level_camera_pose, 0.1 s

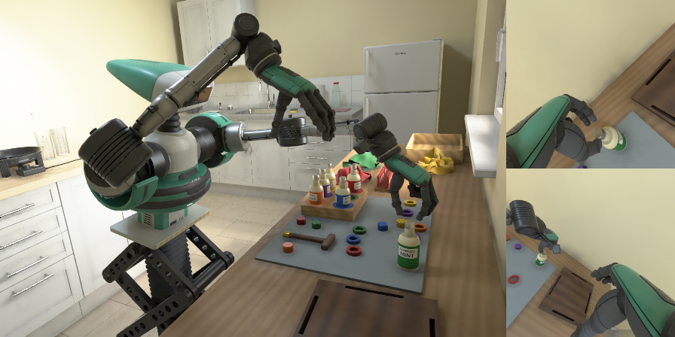R 85 128 695, -1 100 1, 88 1 -47, 96, tips 15 -12 123, 21 106 124, 4 106 125, -13 107 122, -28 104 102. L 344 352 769, 0 100 -1, -78 0 62, 30, tips 15 -24 124, 23 -70 126, 6 -69 125, -10 -40 66, -21 -39 59. Base. Camera 509, -2 27 96, 100 8 0
R521532424499600501588501453096t500500500i500500500m500500500r500500500l500500500 L586588442500600499422500562030t500500500i500500500m500500500r500500500l500500500 B500500500

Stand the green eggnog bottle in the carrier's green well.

L586589442500600499422500562030i500500499r500500499
